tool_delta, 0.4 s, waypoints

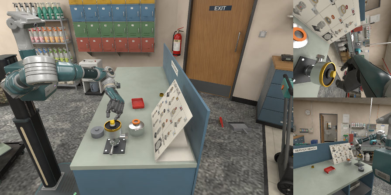R -173 454 672, -29 79 -54, 87 -1 -49, 18, tips 15 24 125, 15 70 125, 6 44 74, -10 40 66, -21 39 60. Base. Camera 648, 0 46 89, 100 1 0

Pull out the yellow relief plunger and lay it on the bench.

R519499521500499500501t500500500i500501500m499500500r500500499l500500500
